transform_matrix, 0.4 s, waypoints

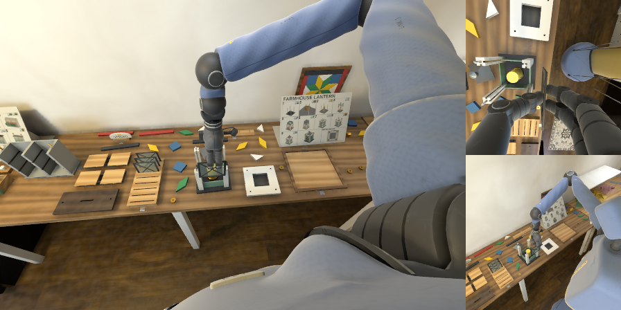R 588 -158 291, -4 9 -100, -96 28 6, 0, tips 0 -9 175, 15 12 178, -15 12 178. Base. Camera 127 -38 900, 58 -26 -77, -40 -91 0
matrix: -0.280 -0.959 -0.041 0.588 -0.957 0.276 0.085 -0.158 -0.070 0.063 -0.996 0.291; gripper: 0.000; thumb: 0.000 -0.009 0.175; index: 0.015 0.012 0.178; middle: -0.015 0.012 0.178
base: 0.000 0.000 0.000

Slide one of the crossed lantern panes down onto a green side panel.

matrix: -0.286 -0.958 -0.029 0.638 -0.954 0.282 0.097 -0.168 -0.085 0.056 -0.995 0.283; thumb: 0.000 0.005 0.169; index: 0.015 -0.003 0.171; middle: -0.015 -0.002 0.171
